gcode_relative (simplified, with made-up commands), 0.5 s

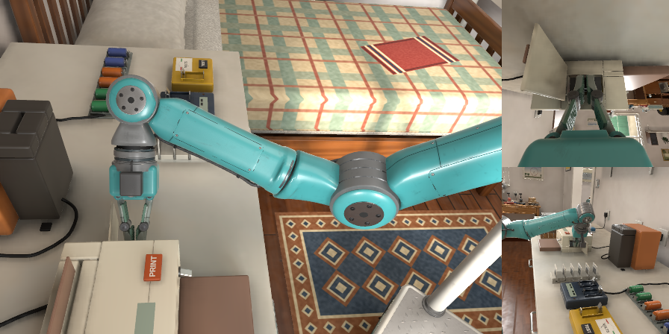R 817 455 62, -42 45 -79, -71 -71 -2, 3. Camera 484 645 631, 39 -58 -71, -76 -64 10

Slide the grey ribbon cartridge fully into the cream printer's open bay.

G91 G1 X-5.5 Y7.4 Z-1.0 A0.0 B0.0 C0.0 S0.0
